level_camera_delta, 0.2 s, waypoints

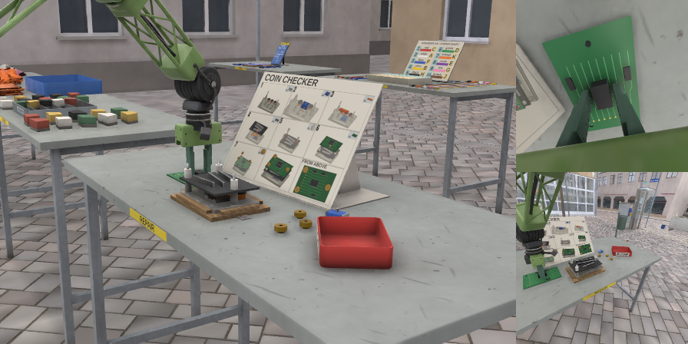R -150 388 1524, 0 100 0, -85 0 -53, 35. Base. Camera 1245, 0 24 97, 100 0 0

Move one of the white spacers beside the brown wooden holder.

R500470500500499499500 B500500500
